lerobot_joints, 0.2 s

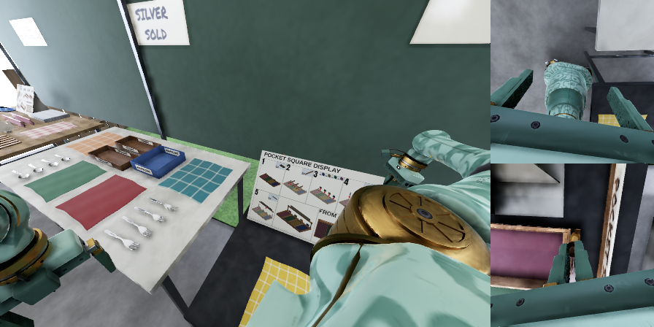R joints 100 125 -107 53 142 -98 -76, 9 -761 958, 22 14 -97, 51 -86 -1, 9. L joints 98 22 -92 101 126 -108 114, 440 54 1031, 0 0 -100, 0 -100 0, 110. Torso joints 355. Base. Head -50 35. Camera 117 -66 1408, 53 -63 -57, -77 -64 0
{"right_j1.pos": 99.5, "right_j2.pos": 124.9, "right_j3.pos": -106.8, "right_j4.pos": 53.2, "right_j5.pos": 141.8, "right_j6.pos": -98.2, "right_j7.pos": -75.6, "right_grip.pos": 8, "left_j1.pos": 98.5, "left_j2.pos": 21.8, "left_j3.pos": -91.8, "left_j4.pos": 101.4, "left_j5.pos": 126.3, "left_j6.pos": -107.5, "left_j7.pos": 113.9, "left_grip.pos": 100, "t1.pos": 354.5, "forward.pos": 0.0, "left.pos": 0.0, "turn_left.pos": 0.0, "pan.pos": -50.1, "tilt.pos": 35.1}

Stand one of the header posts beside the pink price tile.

{"right_j1.pos": 98.7, "right_j2.pos": 125.1, "right_j3.pos": -106.2, "right_j4.pos": 54.2, "right_j5.pos": 141.4, "right_j6.pos": -98.3, "right_j7.pos": -75.1, "right_grip.pos": 31, "left_j1.pos": 98.6, "left_j2.pos": 21.9, "left_j3.pos": -91.8, "left_j4.pos": 101.5, "left_j5.pos": 126.4, "left_j6.pos": -107.6, "left_j7.pos": 113.9, "left_grip.pos": 100, "t1.pos": 354.4, "forward.pos": 0.0, "left.pos": 0.0, "turn_left.pos": 0.0, "pan.pos": -50.0, "tilt.pos": 35.1}
